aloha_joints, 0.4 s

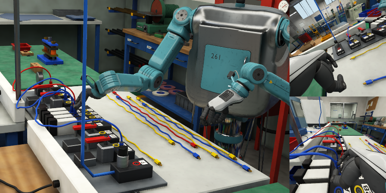R joints 33 12 -5 74 -41 -106 141, 501 -471 84, 41 -49 -77, -76 -65 0, 8, tips 18 31 107, 18 64 108, 6 43 74. L joints 36 33 -34 114 43 -78 33, 476 126 151, -7 -24 -97, -95 31 0, 15, tips 17 -25 107, 17 -68 107, 7 -43 74. Torso joints 386. Base. Camera 1739 699 633, -80 -53 -28, -57 82 6
[0.626, 0.572, -0.589, 1.988, 0.744, -1.362, 0.570, 0.16, 0.017, -0.025, 0.107, 0.017, -0.068, 0.107, 0.007, -0.043, 0.074, 0.579, 0.210, -0.090, 1.292, -0.709, -1.850, 2.453, 0.08, 0.018, 0.031, 0.107, 0.018, 0.064, 0.108, 0.006, 0.043, 0.074, 0.386, 0.000, 0.000, 0.000]

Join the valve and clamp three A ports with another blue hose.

[0.626, 0.572, -0.589, 1.988, 0.744, -1.362, 0.570, 0.16, 0.017, -0.025, 0.106, 0.017, -0.069, 0.107, 0.007, -0.043, 0.075, 0.590, 0.211, -0.088, 1.273, -0.707, -1.840, 2.456, 0.00, 0.018, 0.035, 0.107, 0.019, 0.053, 0.108, 0.006, 0.043, 0.075, 0.386, 0.000, 0.000, 0.000]
